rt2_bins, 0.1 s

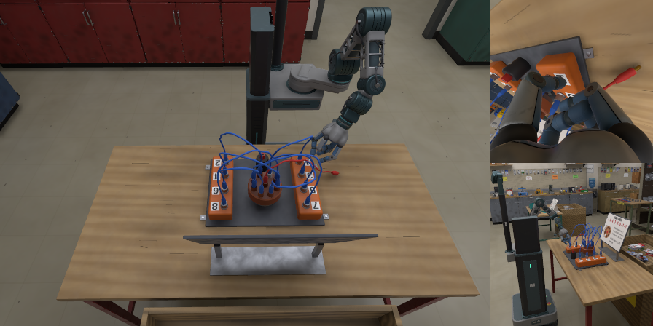R 72 -446 101, -46 -29 -84, 51 -86 2, 26, tips 0 -27 157, -15 0 130, 0 18 157, 23 0 97. Base. Camera -242 -1184 990, 1 62 -78, 100 -1 0

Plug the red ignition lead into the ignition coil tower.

0 139 123 125 141 107 117 213 128 128 128 128 128 128 128 128 128 128 128 128 128 128 128
